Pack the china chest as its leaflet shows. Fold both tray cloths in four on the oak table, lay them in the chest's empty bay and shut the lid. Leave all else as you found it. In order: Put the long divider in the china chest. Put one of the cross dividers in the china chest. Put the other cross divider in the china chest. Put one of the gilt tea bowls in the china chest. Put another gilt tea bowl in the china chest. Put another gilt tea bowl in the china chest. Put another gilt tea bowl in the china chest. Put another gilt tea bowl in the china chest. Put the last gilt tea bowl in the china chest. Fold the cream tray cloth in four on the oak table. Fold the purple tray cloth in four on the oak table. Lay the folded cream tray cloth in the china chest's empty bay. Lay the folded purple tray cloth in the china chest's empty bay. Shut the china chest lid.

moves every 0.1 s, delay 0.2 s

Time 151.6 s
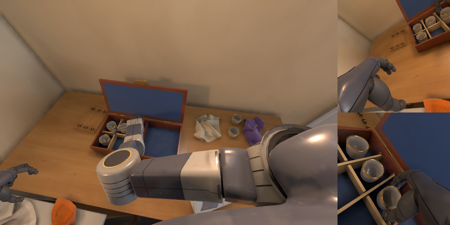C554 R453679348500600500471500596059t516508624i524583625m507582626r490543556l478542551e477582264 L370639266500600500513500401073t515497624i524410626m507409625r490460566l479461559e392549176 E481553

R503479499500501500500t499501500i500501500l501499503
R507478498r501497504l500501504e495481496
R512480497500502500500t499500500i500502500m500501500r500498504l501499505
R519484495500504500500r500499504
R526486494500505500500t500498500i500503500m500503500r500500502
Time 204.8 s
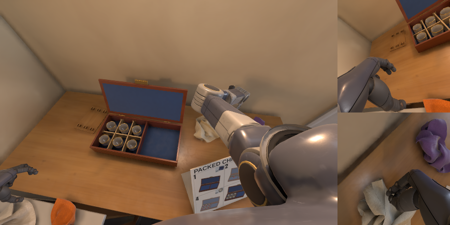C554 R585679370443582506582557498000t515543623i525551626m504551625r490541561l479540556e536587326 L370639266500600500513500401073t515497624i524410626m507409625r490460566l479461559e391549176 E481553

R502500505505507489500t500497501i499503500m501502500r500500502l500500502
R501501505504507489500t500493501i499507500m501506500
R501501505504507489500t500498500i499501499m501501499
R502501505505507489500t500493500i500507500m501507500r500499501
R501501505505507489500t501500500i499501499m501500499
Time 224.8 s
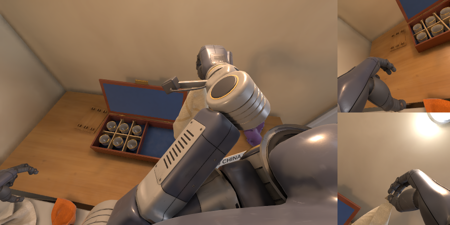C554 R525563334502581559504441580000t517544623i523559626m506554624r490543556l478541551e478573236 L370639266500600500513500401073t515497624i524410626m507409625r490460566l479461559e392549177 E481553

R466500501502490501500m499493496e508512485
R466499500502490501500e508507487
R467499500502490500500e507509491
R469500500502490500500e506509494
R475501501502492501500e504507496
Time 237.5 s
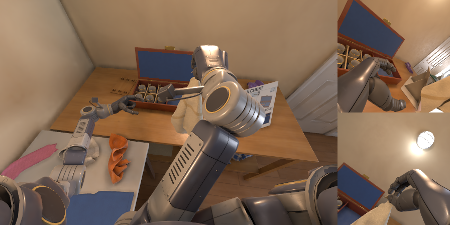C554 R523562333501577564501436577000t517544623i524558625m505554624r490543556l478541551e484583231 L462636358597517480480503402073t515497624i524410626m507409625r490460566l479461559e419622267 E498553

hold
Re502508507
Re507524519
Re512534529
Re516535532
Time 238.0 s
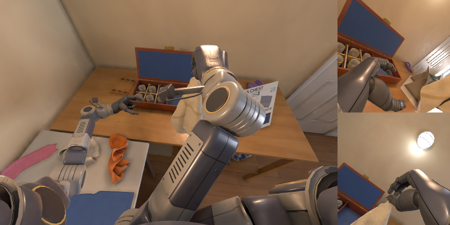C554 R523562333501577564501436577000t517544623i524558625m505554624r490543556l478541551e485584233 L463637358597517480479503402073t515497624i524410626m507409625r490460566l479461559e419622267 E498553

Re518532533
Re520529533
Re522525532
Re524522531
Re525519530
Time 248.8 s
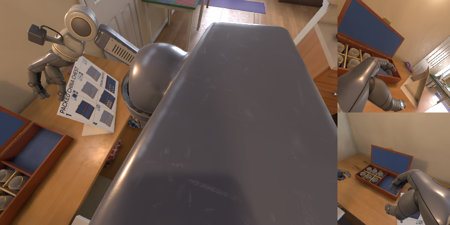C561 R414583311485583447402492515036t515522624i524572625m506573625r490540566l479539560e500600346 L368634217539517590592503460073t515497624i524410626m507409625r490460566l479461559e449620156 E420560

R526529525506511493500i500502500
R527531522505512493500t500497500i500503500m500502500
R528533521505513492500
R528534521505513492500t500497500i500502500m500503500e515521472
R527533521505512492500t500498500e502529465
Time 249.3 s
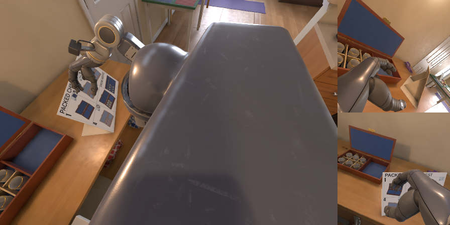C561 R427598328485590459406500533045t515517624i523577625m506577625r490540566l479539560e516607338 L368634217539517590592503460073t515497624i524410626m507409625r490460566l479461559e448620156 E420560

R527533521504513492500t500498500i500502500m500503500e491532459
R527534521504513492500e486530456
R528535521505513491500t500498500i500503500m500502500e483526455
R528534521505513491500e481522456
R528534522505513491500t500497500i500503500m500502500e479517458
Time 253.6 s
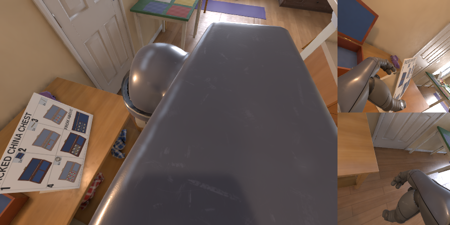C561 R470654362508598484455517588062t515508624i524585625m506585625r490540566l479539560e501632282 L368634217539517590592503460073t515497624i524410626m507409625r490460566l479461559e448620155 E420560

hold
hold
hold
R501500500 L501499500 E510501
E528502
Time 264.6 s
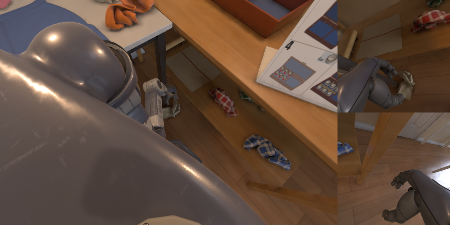C569 R631653186483599502598517488062t515508624i524585625m506585625r490540566l479539560e546629204 L505680340505598482449487415047t515484624i523422626m506422625r490460566l479461559e493621253 E544568

R499511500e502517498 L499512500e500517500
R499508500e501511499 L499508500e500511500
R500505499e500505500 L500505500e500506500
R500503499 L500503500
R499501500
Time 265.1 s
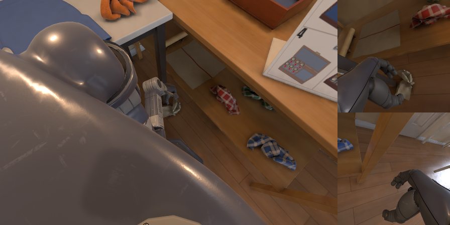C569 R630651186483599502598517488062t515508624i524585625m506585625r490540566l479539560e547629204 L505678340505598482449487415047t515484624i523422626m506422625r490460566l479461559e493622253 E544568

hold
hold
hold
R500501500 L499501499
R500504500e500505500 L499504499e500505500
R499509500e500511500 L500510500e500511500
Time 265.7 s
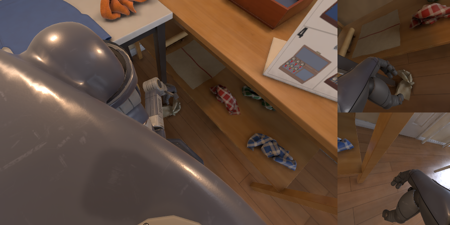C569 R631651186483599502598517488062t515508624i524585625m506585625r490540566l479539560e547630204 L505679340505598482449487415047t515484624i523422626m506422625r490460566l479461559e493623253 E544568

R499514500e500516500 L500515500e500516501
R499519500e500519500 L499519500e500519501
R499523499e499521501 L499523500e500521500
R500527499e498521502 L500526500e499521501
R500524500e499520501 L500524500e499520500
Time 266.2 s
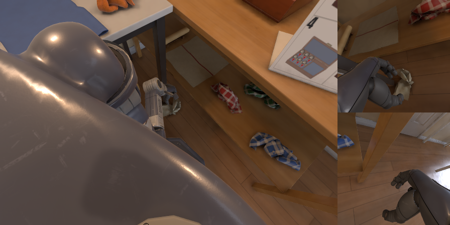C569 R630651186483599502598517488062t515508624i524585625m506585625r490540566l479539560e547628204 L505679340505598481449487415047t515484624i523422626m506422625r490460566l479461559e493621253 E544568

R499520500e500520500 L499520500e500520500
R499519500e500520500 L499519500e500520500
R499519500e500520500 L500520500e500520500
R500518500e501520500 L500519500e500520500
R500519500e501520500 L499520500e500520500
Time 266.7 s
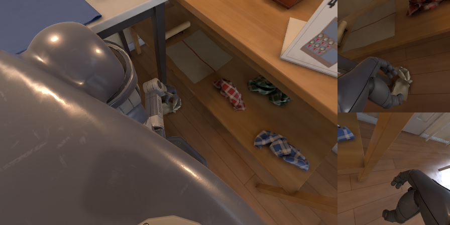C569 R630653186483599502598517488062t515508624i524585625m506585625r490540566l479539560e546629205 L505681340505598482449487415047t515484624i523422626m506422625r490460566l479461559e493621253 E544568

R500519499e501520499 L499519500e500520500
R499519499e500520500 L500519500e500520500
R499520500e500520500 L500520499e500520500
R499520500e500520500 L500521499e500520500
R500519500e500520500 L500520500e500520500
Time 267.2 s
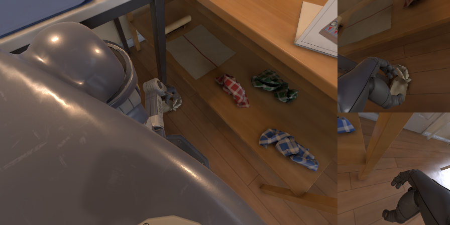C569 R631653186483599502598517488062t515508624i524585625m506585625r490540566l479539560e546629205 L505680340505598482449487415047t515484624i523422626m506422625r490460566l479461559e493621253 E544568

R500518500e501520500 L500518500e500520501
R500519500e500520500 L499519500e500520501
R499519500e500520500 L499519500e500520500
R499520499e500520500 L500520500e500520500
R500519500e500520500 L500520500e500520500
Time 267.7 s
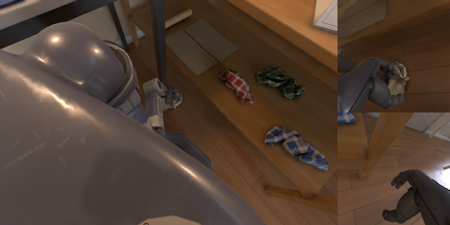C569 R631653186483599502598517488062t515508624i524585625m506585625r490540566l479539560e546629205 L505680340505598481449487415047t515484624i523422626m506422625r490460566l479461559e493621253 E544568

R500517500e501520499 L500517500e500520500
R499512500e503520497 L499512500e501519500
R499507500e502513498 L500507500e501512500
hold
hold
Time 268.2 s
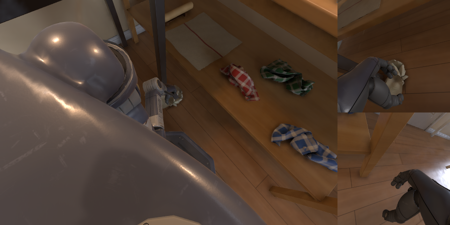C569 R630651186483599502598517488062t515508624i524585625m506585625r490540566l479539560e547629204 L505679340505598482449487415047t515484624i523422626m506422625r490460566l479461559e493622253 E544568

hold
L499501500
hold
L499501500
L498504501
L496509503501500501500t500499500i500501500m500501500
L492516505503500501500
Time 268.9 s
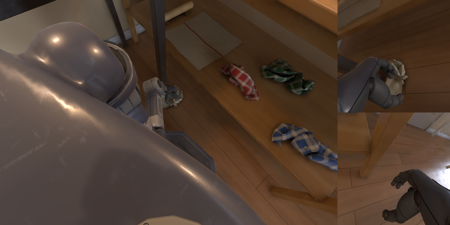C569 R630651186483599502598517488062t515508624i524585625m506585625r490540566l479539560e547630204 L505679340505598482449487415047t515484624i523422626m506422625r490460566l479461559e493622253 E544568

L490521506504499501500t500498500
L488526508504499501500t500494499i500503499m500503499r500499499l500499499
L486529509505500501500t500499500i500501500m500501500r500499500l500499500
L485530510505500502500t500495500i500503500m500503500r500500499
L486530510505499502500t500501500i500499500m500499500r500500501l500500501e496504509
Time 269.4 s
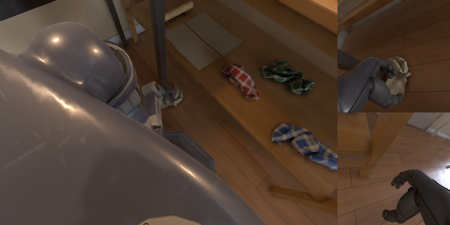C569 R630651186483599502598517488062t515508624i524585625m506585625r490540566l479539560e547630204 L500689344504599486449490414044t515482624i523423625m506424625r490460566l479461559e491623255 E544568

L486530510505499501500t500501500i500501500m500501500
L486529509505499501500t500502500i500501500
L487525508505499501500
L490521506504500501500
L494514504502500501500
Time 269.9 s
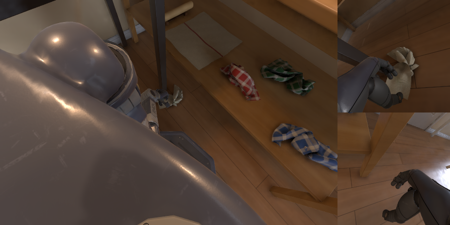C569 R631651186483599502598517488062t515508624i524585625m506585625r490540566l479539560e547630204 L492705349501600495451496413041t515481624i523425625m506425625r490460566l478461560e487626260 E544568

L496508503
L498503502501499500500
L499501500501500500500
hold
hold
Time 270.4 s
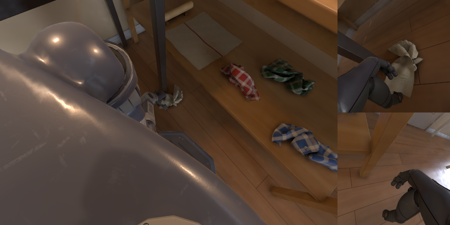C569 R631651186483599502598517488062t515508624i524585625m506585625r490540566l479539560e547630204 L489713352500600499451499413040t515481624i523426625m506426625r490460566l478461560e484627263 E544568

hold
hold
L501500500
L502500500
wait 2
L500504502t500499500m500501500
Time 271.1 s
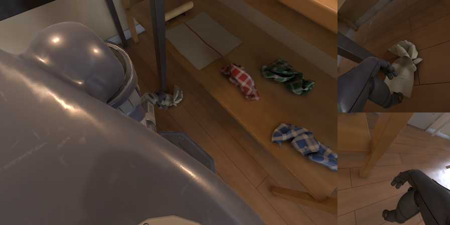C569 R631651186483599502598517488062t515508624i524585625m506585625r490540566l479539560e547630204 L489713352500600500451500413040t515481624i523426625m506426625r490460566l478461560e484627263 E544568

L500510503t500496500i500502500r500500499
L500517503501501499500t500498500m500502500r499500500
L500521504t500496500i500502500r500500499l501500499
L501520504501501500500t500500501r500500501l501500500
L500517503t500496500i500502500m500501500r500500499
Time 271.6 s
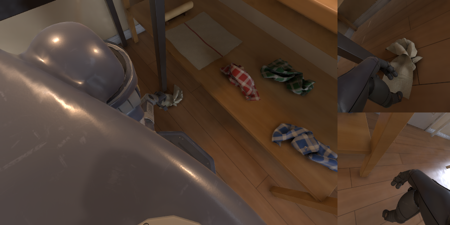C569 R631651186483599502598517488062t515508624i524585625m506585625r490540566l479539560e547630204 L489719353500600500450500413036t515478624i523428625m506427625r490460566l478461560e481628265 E544568

L500513501t500501500i501500500r500500501
L500509500
L500507500i500499500
L500507500
L500506500
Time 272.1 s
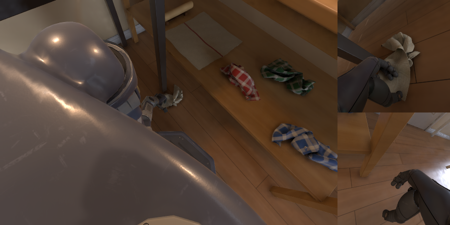C569 R631651186483599502598517488062t515508624i524585625m506585625r490540566l479539560e547630204 L489726354500600501450501413035t515478624i524428625m506428625r490460566l479461560e475629271 E544568

L500504500
hold
Lm500499501
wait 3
Lt500499500
Lt500491498i500504499m500504499r500500498l500500499
Lt501483497i499508499m500508498r500500497l500500497
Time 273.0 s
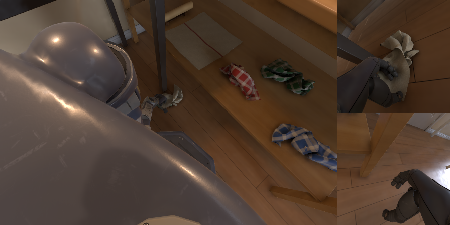C569 R631651186483599502598517488062t515508624i524585625m506585625r490540566l479539560e547630204 L489728355500600501450501414035t515478624i524428625m506429625r490460567l479461560e473630273 E544568

Lt502478494i499510498m500510497
Li499509499m500508498r500500497
Lt499512503i501496501m500495502r500500502l500500502
Lt498516505i501494502m500494503r500500502l500500502
Li501492502
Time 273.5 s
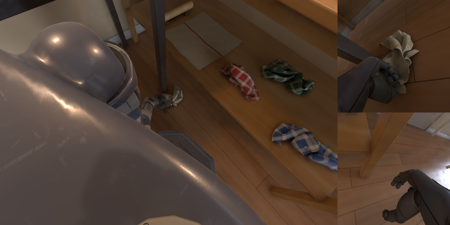C569 R631651186483599502598517488062t515508624i524585625m506585625r490540566l479539560e547630204 L490729354500600501450501413005t517458619i523438624m506439623r490460563l479461557e473630273 E544568

Li501493502r500500501l500500501
Lt500505501
Lt500503501i501497501m500500501
Lt500502500i501500500m500501500
Lt500497500i500502500
Lt500492498i499504499m500504498r500500498l500500498
Lt501488497i499506498m500505498r500500497l501500497
Lt501486496i499507498m500506498
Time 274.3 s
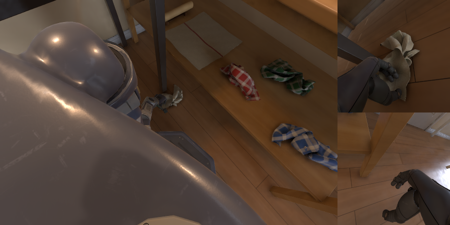C569 R631651186483599502598517488062t515508624i524585625m506585625r490540566l479539560e547630204 L489728355500600501450501413024t515472624i524433625m506433625r490460566l479461559e473630273 E544568

Lt501486496i499509498m500507498r500500497l501499497
Lt501489496r500500497
Li499506499m500505499l500500498
Lt501493498i500506499m500504499r500500497l500500498
Lt501495499i500505499l500500498
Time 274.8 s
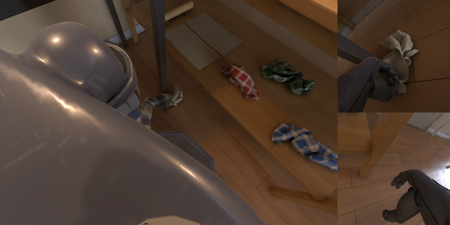C569 R631651186483599502598517488062t515508624i524585625m506585625r490540566l479539560e547630204 L490729354500600501450501413000t516455620i523441623m506442623r490460562l479460555e473630273 E544568

Lt500496499r500499497l500499498
Lt499499500i499503499m500501500l500499498
Lt499502501i500502500m500500501
Lt499504502i500501500m500499501r499499499l500499499
Lt499506503i500500501m500498502r499498500
Lr499499501l500500502
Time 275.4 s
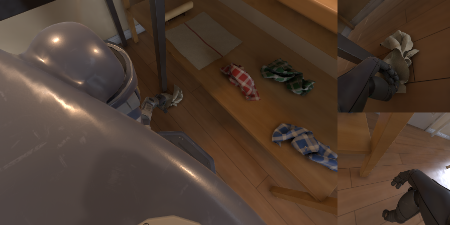C569 R631651186483599502598517488062t515508624i524585625m506585625r490540566l479539560e547630204 L490729354500600501450501413000t516455621i523441624m506444623r491459557l479459552e473630273 E544568

Lt500497499i500503499m500502499r500500502
Lt501487495i499507498m499507497
Lt502483493i499509497m499509496r500500499l500500499
Lr500499498
hold
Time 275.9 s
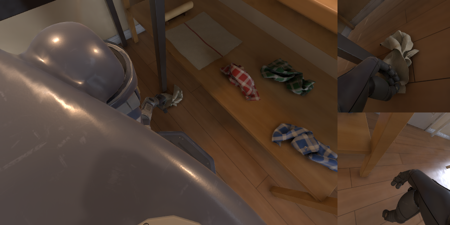C569 R631651186483599502598517488062t515508624i524585625m506585625r490540566l479539560e547630204 L490729354500600501450501413000t516457622i523443624m506444623r490458559l478459553e473629273 E544568

Lr500499498l500500499
hold
Lt502485494i498508497
hold
L500500500
L500498500
L500495500
L500492500
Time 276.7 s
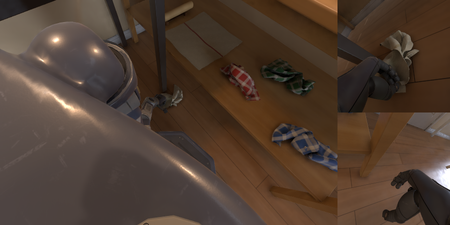C569 R631651186483599502598517488062t515508624i524585625m506585625r490540566l479539560e547630204 L490729354500600501450501414000t516457622i523444625m506445623r490457556l478459551e473630273 E544568

L500489501
L500487500m500506498
L499487500
L500486499
L502484498501500499500i499509497
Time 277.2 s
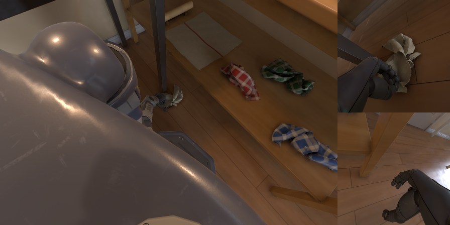C569 R631651186483599502598517488062t515508624i524585625m506585625r490540566l479539560e547630204 L490724354500600501450501413000t516456622i523444624m506446623r490457556l478459551e476629270 E544568

L504482497m500506497
L506479495501500499500e518495486
L508476493502500499500t501485494e522493484
L510474492502500499500
L510473491502500498500m499506497
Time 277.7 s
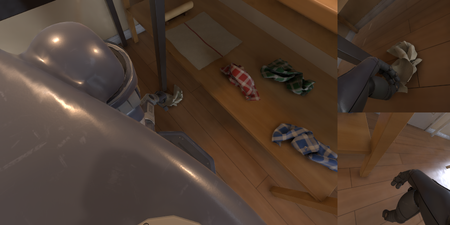C569 R631651186483599502598517488062t515508624i524585625m506585625r490540566l479539560e547630204 L491714353501600502450503414000t516456622i524444625m506446623r490457556l478459551e483628263 E544568

L510473491502500498500i498509497
L511474491502500499500t501485493
L510474491502500499500i497510496m500504498
L510473492503501498500e515490485
L510473492503500498500t502486494
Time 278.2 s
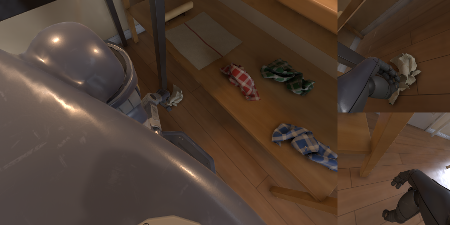C569 R631651186483599502598517488062t515508624i524585625m506585625r490540566l479539560e547630204 L497700348504600507450508414000t516455622i524444625m505449622r490457556l478459551e493623254 E544568

L510474491502500498500
L510474491502500498500
L510474492502500499500
L510476492502500499500e510488488
L509479493e509489489
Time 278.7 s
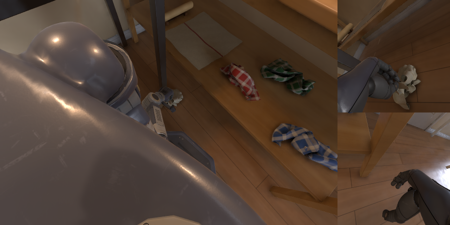C569 R631651186483599502598517488062t515508624i524585625m506585625r490540566l479539560e547630204 L503684344507599512450514414000t515454622i523443625m506449622r490457556l478459551e499617245 E544568

L506484495501500499500e506492492
L503489496e503495495
L501495498501500499500e501497497
hold
L500500500
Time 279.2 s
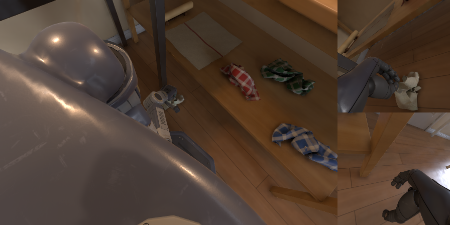C569 R630651186483599502598517488062t515508624i524585625m506585625r490540566l479539560e547630204 L507674340508599514450516415000t515454622i523443625m506449622r490457556l478459551e503611239 E544568

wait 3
Lt502490496i499506498m500503499
Lt500507502i500490503m500493503r500505505l501501501
Lt499528505i500471503m500471506r500504532l504507517
Lt498547503i499457500m500457504r497474561l502496544
Lt501543502i498467499m498455501r496439559l496462555
